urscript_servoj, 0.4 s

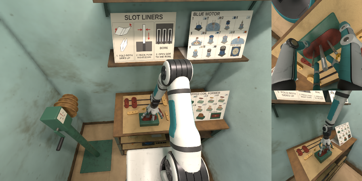R joints 0 48 114 3 19 -1, 515 2 911, 0 2 -100, 100 -4 0, 66, tips 0 -43 147, 94 -31 143, 23 31 147, -25 33 147, -89 -29 145. Torso joints 860. Base. Camera 23 181 1805, 67 -5 -74, -7 -100 0
servoj([0.0083, 0.8380, 1.9816, 0.0584, 0.3232, -0.0249])
rq_move(148)
set_thumb([0.000, -0.043, 0.147])
set_index([0.094, -0.031, 0.143])
set_middle([0.023, 0.031, 0.147])
set_ring([-0.025, 0.033, 0.147])
set_little([-0.089, -0.029, 0.145])
set_torso([0.860])
set_base([0.000, 0.000, 0.0000])

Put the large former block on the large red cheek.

servoj([0.0531, 0.6951, 1.9557, 0.0374, 0.4970, 0.0977])
rq_move(145)
set_index([0.111, -0.036, 0.131])
set_middle([0.025, 0.033, 0.147])
set_little([-0.109, -0.035, 0.133])
set_base([0.000, 0.000, 0.0003])
